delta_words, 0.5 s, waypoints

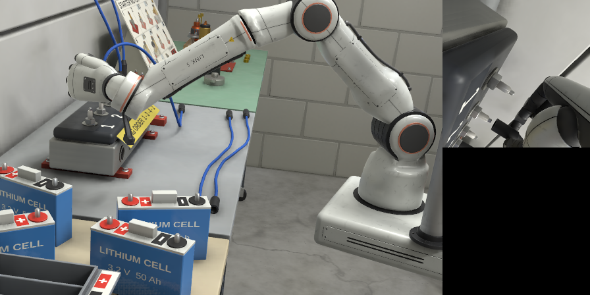R -273 382 1494, 7 7 99, -100 1 7, 4, tips 22 49 176, 22 85 178, 9 63 89, -14 60 80, -31 60 73. Base. Camera 592, 3 34 94, 100 -9 0

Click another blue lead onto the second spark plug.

R left 2 down 11 away 2 tipaway 2 tipleft 1 close 4t504535485i507464483m500500500r500500500l501499500 B500500500
